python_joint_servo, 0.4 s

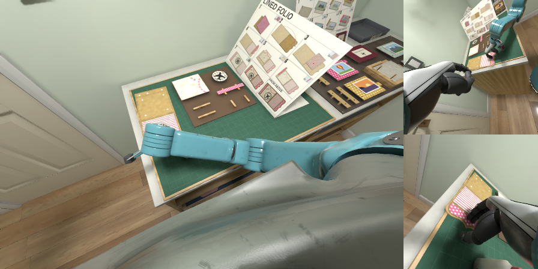R joints 35 6 -59 109 -6 -104 66, 422 -4 27, -4 1 -100, 99 -15 -4, 35, tips 15 22 124, 21 71 125, 4 72 125. L joints 52 93 -25 120 117 -72 -26, 380 340 295, 0 0 -100, -58 82 0, 0, tips 32 -78 94, 29 -110 121, 5 -40 64. Torso joints 293. Base. Camera 135 -28 531, 46 -21 -86, -41 -91 0
right.servo_j([0.605, 0.099, -1.038, 1.903, -0.111, -1.820, 1.144])
right.gripper.move(0.035)
right.move_thumb(0.015, 0.022, 0.124)
right.move_index(0.021, 0.071, 0.125)
right.move_middle(0.004, 0.072, 0.125)
left.servo_j([0.909, 1.619, -0.443, 2.089, 2.046, -1.248, -0.447])
left.gripper.move(0.000)
left.move_thumb(0.032, -0.078, 0.094)
left.move_index(0.029, -0.110, 0.121)
left.move_middle(0.005, -0.040, 0.064)
torso.move(0.293)
base.move(0.000, 0.000, 0.000)

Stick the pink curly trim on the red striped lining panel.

right.servo_j([0.620, 0.101, -1.042, 1.908, -0.098, -1.829, 1.147])
right.gripper.move(0.041)
right.move_thumb(0.015, 0.017, 0.124)
right.move_index(0.021, 0.077, 0.125)
right.move_middle(0.004, 0.077, 0.125)
left.servo_j([0.917, 1.494, -0.420, 2.097, 1.936, -1.301, -0.354])
